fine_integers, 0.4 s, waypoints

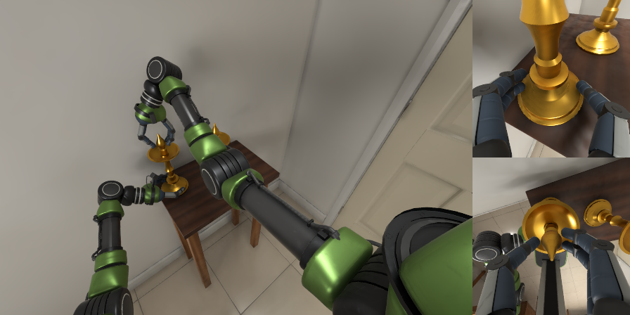R 726 24 1050, 0 -1 -100, 12 -99 1, 34, tips 0 -27 146, 12 24 147, -12 24 147. L 720 28 829, 59 -66 -46, -78 -62 -11, 80, tips 0 49 145, 12 -46 147, -12 -49 146. Base. Camera 112 -29 1478, 69 -26 -67, -36 -93 0
72616,2366,104961,31290,1921,9,3352,0,-2693,14577,1152,2369,14739,-1151,2370,14707,71988,2759,82919,21358,-11215,13745,7953,0,4904,14525,1151,-4608,14702,-1152,-4909,14625,0,0,0

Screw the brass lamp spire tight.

72690,2316,104853,30992,-4952,-14,861,0,-1603,14395,1151,1187,14470,-1152,1349,14515,71936,2806,82431,21430,-11235,13670,7823,0,4862,14585,1151,-4647,14702,-1152,-4651,14653,-2,2,1
